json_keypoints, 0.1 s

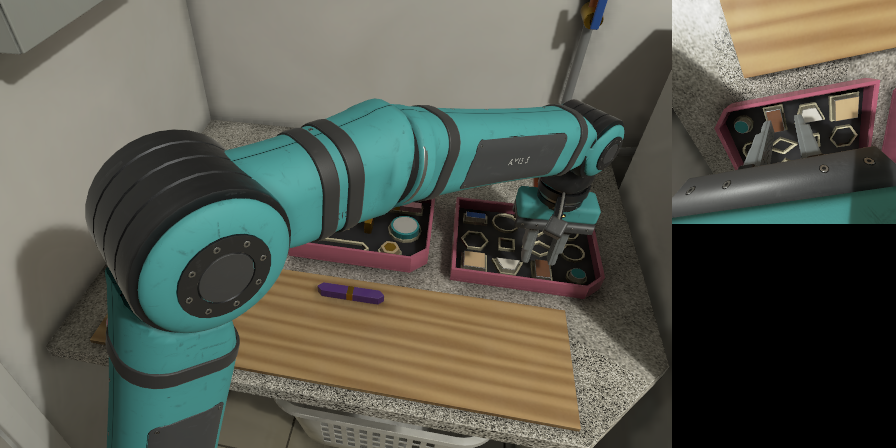R 538 -522 59, 0 1 -100, 6 100 1, 30. Camera -86 -274 678, 73 10 -68, 11 -99 -2
{"arm": {"points": [537.8, -523.1, 179.3, 536.5, -547.3, 59.2, 539.5, -497.5, 59.5]}}

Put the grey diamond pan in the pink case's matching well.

{"arm": {"points": [518.2, -466.1, 190.0, 519.4, -493.2, 69.8, 517.0, -437.4, 70.2]}}
